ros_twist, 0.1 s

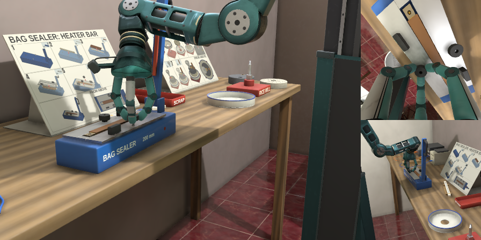R 369 -237 91, 1 0 -100, -44 -90 -1, 21, tips 0 -20 152, 17 10 152, -15 9 152. Base. Camera 676 640 326, -42 -87 -26, -90 44 0

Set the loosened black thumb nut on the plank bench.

twist: {linear: {x: 0.000, y: 0.000, z: 0.000}, angular: {x: 0.00, y: 0.00, z: 0.00}}
gripper: {position: 0.007}
thumb: {thumb_x: 0.000, thumb_y: 0.000, thumb_z: 0.000}
index: {index_x: 0.000, index_y: 0.000, index_z: 0.000}
middle: {middle_x: 0.000, middle_y: 0.000, middle_z: 0.000}
cmd_vel: {linear: {x: 0.000, y: 0.000}, angular: {z: 0.00}}
